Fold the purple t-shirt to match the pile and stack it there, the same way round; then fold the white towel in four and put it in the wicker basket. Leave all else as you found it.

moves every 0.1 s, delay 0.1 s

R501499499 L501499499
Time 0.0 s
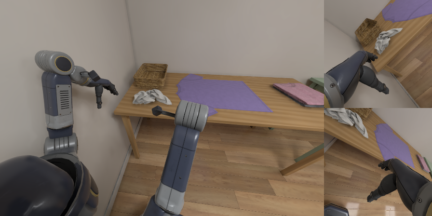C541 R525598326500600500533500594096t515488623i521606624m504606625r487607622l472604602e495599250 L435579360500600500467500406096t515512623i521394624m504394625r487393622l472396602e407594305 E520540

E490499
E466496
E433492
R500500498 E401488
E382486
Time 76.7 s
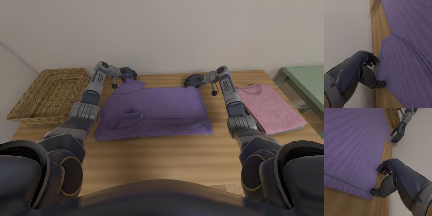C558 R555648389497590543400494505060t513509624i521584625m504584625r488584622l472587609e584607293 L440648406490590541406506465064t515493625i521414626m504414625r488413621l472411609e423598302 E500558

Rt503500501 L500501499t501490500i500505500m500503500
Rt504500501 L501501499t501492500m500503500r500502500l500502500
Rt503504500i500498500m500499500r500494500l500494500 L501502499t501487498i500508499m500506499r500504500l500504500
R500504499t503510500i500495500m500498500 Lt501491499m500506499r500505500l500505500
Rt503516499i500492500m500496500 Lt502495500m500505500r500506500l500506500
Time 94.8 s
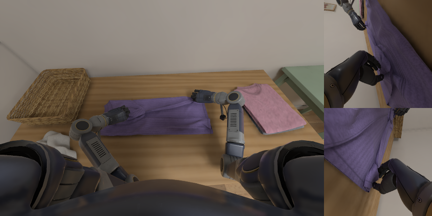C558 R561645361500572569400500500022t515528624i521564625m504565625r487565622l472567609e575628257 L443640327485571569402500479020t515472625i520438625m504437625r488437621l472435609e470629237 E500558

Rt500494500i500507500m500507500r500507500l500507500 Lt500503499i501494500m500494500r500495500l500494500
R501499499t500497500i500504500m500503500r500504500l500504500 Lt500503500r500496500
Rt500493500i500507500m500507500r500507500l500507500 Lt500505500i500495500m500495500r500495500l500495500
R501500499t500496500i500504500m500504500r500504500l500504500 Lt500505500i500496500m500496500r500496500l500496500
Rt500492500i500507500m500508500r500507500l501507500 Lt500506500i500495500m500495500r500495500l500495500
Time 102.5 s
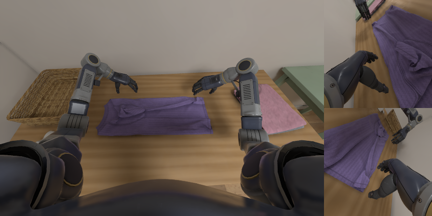C558 R563626356499596526400500497083t515497624i521596626m504596625r488596622l472596607e593611280 L446631364502600500401502489096t515510623i522396624m504396625r487396622l472398604e413602293 E500558

hold
hold
hold
R501499491499501500500t500501500 L509499498t500499501i499501501m500501500r500501500
R501499483498501500500r500499500l500501500 L517498497m500502500r500502500l500501500
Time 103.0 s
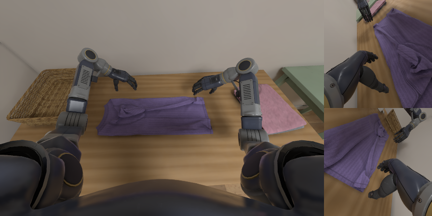C559 R563626356499597526400500497083t515498624i521596626m504596625r488596622l472596607e593611280 L446627364502600500401502489096t515510623i522396625m504396625r487396622l472398604e412601294 E500558

R501500479498500500500t500506501i500498500m500498500 L522498496t500498501i500502501
R502500478498500500500t500502500r500498500l500499500 L524498495m501500500r500502500e505503501
R502500477497500500500t500504500 L525499495500499500500t500494501i500502500m500501500l499498499e505503501
R501499477496501500500t500499500i500499500m500499500r500498500l500501500e505503487 L526498496t500498500i500501500m500503500r500502500l499498499
R501499476496500500500t500503500i500498500m500498500l500500501e510500485 L528498496t500496501m500502500
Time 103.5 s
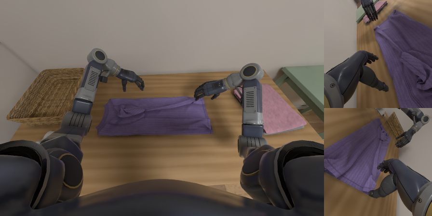C558 R563626344500598522400500498077t515502625i521594626m504594625r488594622l472595607e593615274 L459626363502600500401502488092t516505625i521400626m504398625r487398622l473402606e415603294 E500558

R502499475497500501500t500499500i500501500m501500500r500498500l500498501e510500483 L530499496501499500500t500490501i500504501m500504500r500502500l499499500
R502500475497501501500t500504500i500499500m500499500e509500483 L532499496t500499500i500501500m500501500
R501500475496501500500t500500499i500498500m500498500r500498500l500499500e509499483 L533499496t500495501i500504501m500502501r500503500l499500500
R501500475496500500500t500504500i500497500e509498484 L534499496500499500500t499504499i500499500m500501500l500501500
R501500476496500501500t500499500i500498500m500497500r500498500l500501500e509498484 L535499496t500494501i500503501m500503500r500503500l501502501
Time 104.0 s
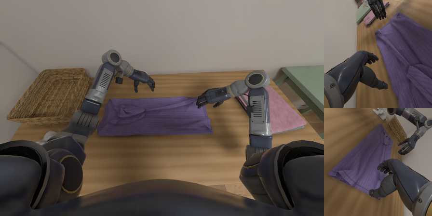C558 R564626331500599516400500499073t515504624i521592625m504592625r488592622l473591609e597615264 L476626361501600500401501487083t515500626i521402626m504402626r487402622l472402606e421605296 E500558

R501500478495501501500t500499500i500498500e509497485 L536499496t500503499i500500499l501499500
R500500479495501500500t499500500i500498500m500498500r500498500l500501500e510495486 L537499496500499499500t500501499i500501499m500503500r500503500l500502501
R500500480496500500500t500505500e510494487 L537499496i500501499
R500500482496500500500t500502500i500498500m500498500r500498500l500498501e510494488 L538499496501499500500t500499499i500503500m500503500r500503500l500502501
R499500485496501501500t500504500i500497500e508495490 L540499497501499500500t500498500i500501500m500501500
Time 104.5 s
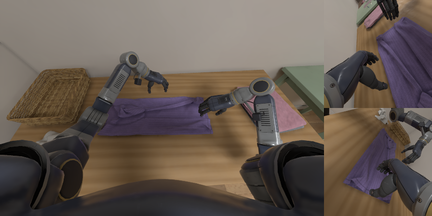C558 R565626319499600508400499500068t515507624i521589625m504589625r488589622l473590609e602614255 L497625360501600500401501486081t515500625i521404626m504406625r487406622l472406607e429604300 E500558

R498501486497501501500t500499500i500499500e505497490 L541501497t500489501i500505501m500504500r500502500l500501500
R499503487t500499500e502499489 L544501497500499499500t500498500i500502500m500502500
R499504487499500500500t500499500i500499500m500499500r500499500l500499500e501500489 L546501498t500497500r500502500l500502501
R498505488498500501500i500499500e501500489 L547502498501499499500t500487499i500506500m500504499r500502500
R498507489i501500500e501499489 L546504498t500500499i500503500m500503500r500503500l500502501
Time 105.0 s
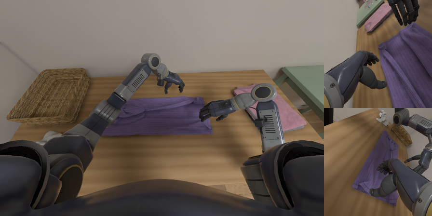C558 R564628312498600504400498501065t515507624i521587625m504587625r488588622l473589609e604612248 L521626359502600500401502484071t515494625i521408626m504409625r488409622l472407608e441601306 E500558

R498508490499501500500t500505500i500498500m500499500e501499489 L545504499501499499500i500502499
R498507491498501500500t500501500i500499500r500499500e502499491 L543505500t500506499i500501499m500501500r500502500l500502501
R499507493t500505500i500497500m500498500e502498493 L538505500500499499500t500501500
R499507495499500501500t500499500i500501500m500499500e502497494 L534505500t500498500r500502500l500502500
R499507496i500501500e501499495 L528505500501499499500i500501500m500502500r500502500l500501500
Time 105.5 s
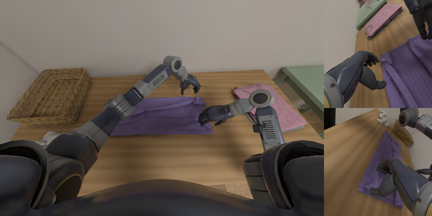C558 R564633308497600501400497502060t515510625i521585625m504585625r488587622l473589609e605612242 L545629359502600500402502483066t515493624i521413625m504412625r488412622l472410609e457595309 E500558

R499507497i500501500 L523506499m500500501r500502500l500501500
R499507498 L517507499i500502500m500502500
R499506499 L513506500
R498506498 L510507500
R498507498 L509509499
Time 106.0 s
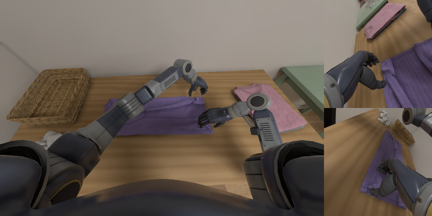C558 R563636307496600500400496502062t515508624i521586625m504585625r488587622l473589609e604612240 L556633359503600501402503482063t515492624i521415625m504414625r488414622l472412609e468592309 E500558

R499506499 L507510499
R500506499 L506510499
R499506499 L504510499
R499505499 L503510499
R499504499 L501510499
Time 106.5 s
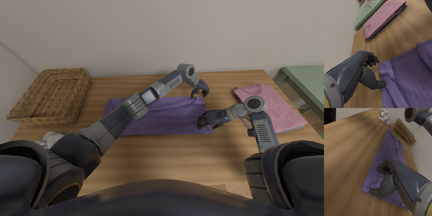C558 R563640307496600500400496502062t515508624i521586625m504585625r488587622l473589609e602614239 L560639359503600501402503482063t515492624i521415625m504415625r488414622l472412609e473591308 E500558

R499504499 L501508499
L500504499
L499501499500499500500
R499500499
hold
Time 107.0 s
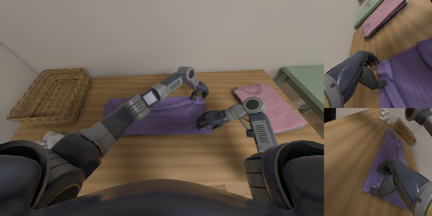C558 R563642307496600500400496502062t515508624i521586625m504585625r488587622l473589609e601614238 L561642359503600501402503481063t515492624i521415625m504415625r488414622l472412609e474592307 E500558

hold
hold
L498499499
R498499499
hold
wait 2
